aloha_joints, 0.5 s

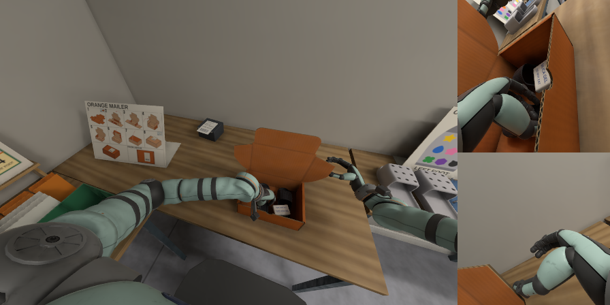R joints 63 64 -94 88 72 42 74, 568 -190 980, 23 97 -8, 97 -23 2, 54, tips 13 6 104, 18 73 105, 3 73 105. L joints 42 30 -59 105 53 -74 49, 412 1 840, -2 1 -100, -69 72 2, 20, tips 14 -17 104, 18 -61 105, 3 -40 104. Torso joints 295. Base. Camera 108 28 1426, 65 25 -71, 33 -94 -2
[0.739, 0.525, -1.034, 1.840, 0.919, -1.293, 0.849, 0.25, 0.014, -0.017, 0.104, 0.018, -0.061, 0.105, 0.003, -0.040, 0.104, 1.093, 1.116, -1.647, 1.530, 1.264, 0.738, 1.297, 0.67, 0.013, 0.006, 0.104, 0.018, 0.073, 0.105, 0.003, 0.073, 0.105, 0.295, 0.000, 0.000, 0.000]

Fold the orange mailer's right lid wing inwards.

[0.725, 0.523, -1.039, 1.826, 0.890, -1.263, 0.834, 0.07, 0.013, -0.027, 0.103, 0.018, -0.057, 0.104, 0.003, -0.039, 0.104, 1.086, 1.167, -1.696, 1.616, 1.097, 0.782, 1.378, 0.67, 0.013, 0.006, 0.104, 0.018, 0.072, 0.105, 0.003, 0.073, 0.105, 0.295, 0.000, 0.000, 0.000]
